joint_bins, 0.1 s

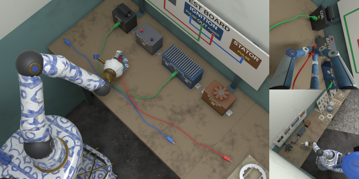R joints -33 36 -55 133 132 59 -76, 590 -24 100, 83 23 -51, 47 -77 42, 7, tips 0 -15 146, 7 3 143, -8 9 146. Torso joints 494. Camera 6 -545 1550, 30 24 -92, 53 -85 -5

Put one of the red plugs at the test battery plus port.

123 133 130 124 147 117 131 0 128 128 129 128 128 128 128 128 128 128
